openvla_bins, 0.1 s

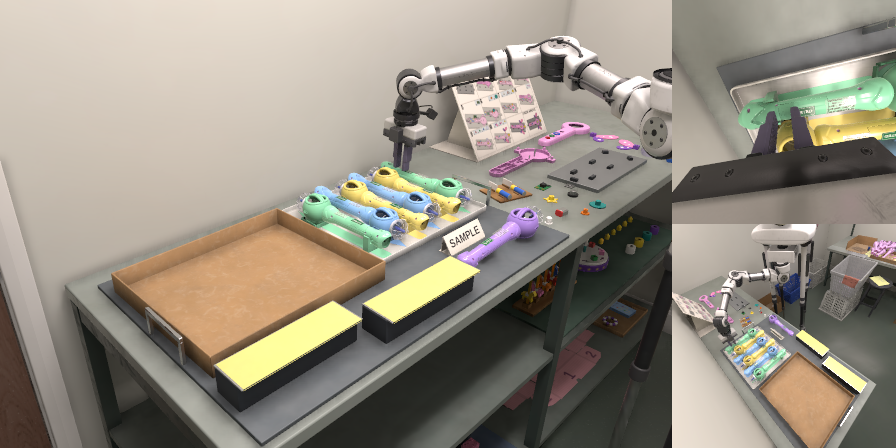R 179 -163 1587, -4 86 50, 68 39 -62, 20. Base. Camera 663, 0 -89 -46

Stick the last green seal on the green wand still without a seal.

128 128 128 128 128 128 46 128 128 128
